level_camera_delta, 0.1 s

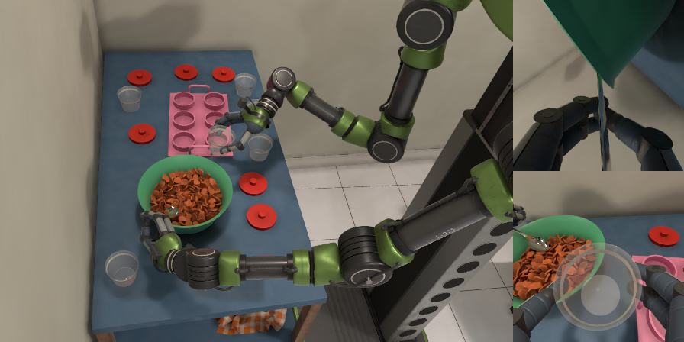R -2 914 921, -80 56 -23, -28 0 96, 63, tips 0 -41 145, 12 40 146, -12 38 146. L -171 946 662, -52 0 85, -52 79 -32, 0, tips 0 3 143, 12 2 142, -12 2 142. Base. Camera 1839, 8 75 66, 99 -11 0

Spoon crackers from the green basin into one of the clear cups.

R500500500500500500485t500509499i500492499m500492499 L504504503504500494500t500480487i500512493m500512494 B500500500
